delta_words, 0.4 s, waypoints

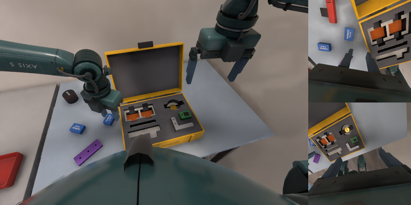R 155 233 282, 0 100 0, 100 0 8, 110. L -158 395 266, 0 100 0, 95 0 -32, 40. Base. Head -5 50. Camera 507, 0 77 64, 100 0 0

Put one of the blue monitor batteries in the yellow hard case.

L left 39 down 39 away 41 tipaway 6 ccw 3 tipright 2 open 18 B500500500
